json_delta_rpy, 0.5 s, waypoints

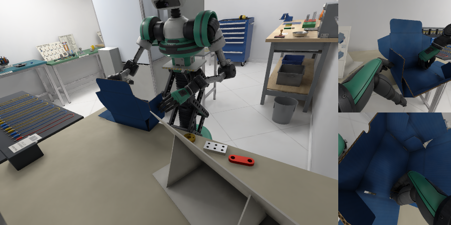R 537 -99 817, 17 -29 -94, 23 94 -25, 0, tips 14 38 124, 19 50 123, 4 50 125, -12 50 120, -27 48 109. L 435 139 886, 26 -66 -70, -94 -1 -34, 96, tips 15 12 123, 21 -105 124, 4 -106 125, -13 -107 122, -28 -102 104. Base. Camera 1091 648 1333, -69 -52 -51, -54 83 -11

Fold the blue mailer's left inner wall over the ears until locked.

{"right": {"position": {"x": -2.7, "y": -4.6, "z": -14.1}, "rotation": {"roll": -0.5, "pitch": 1.2, "yaw": -0.2}, "thumb": {"thumb_x": 5.2, "thumb_y": 31.7, "thumb_z": -15.1}, "index": {"index_x": 0.5, "index_y": -10.5, "index_z": -4.7}, "middle": {"middle_x": 0.7, "middle_y": -7.7, "middle_z": -3.3}, "ring": {"ring_x": 0.1, "ring_y": 0.3, "ring_z": 0.2}, "little": {"little_x": 0.6, "little_y": 0.3, "little_z": 0.7}}, "left": {"position": {"x": 28.3, "y": 0.0, "z": -9.3}, "rotation": {"roll": -18.3, "pitch": 9.9, "yaw": -4.6}, "thumb": {"thumb_x": 0.8, "thumb_y": 0.0, "thumb_z": 0.0}, "index": {"index_x": 1.0, "index_y": 0.2, "index_z": -0.9}, "middle": {"middle_x": 0.1, "middle_y": -0.6, "middle_z": -0.3}, "ring": {"ring_x": -0.1, "ring_y": -0.4, "ring_z": -0.4}, "little": {"little_x": -0.9, "little_y": -3.0, "little_z": -1.6}}, "base": {"forward": 0.1, "left": 0.0, "turn_left": 0.0}}
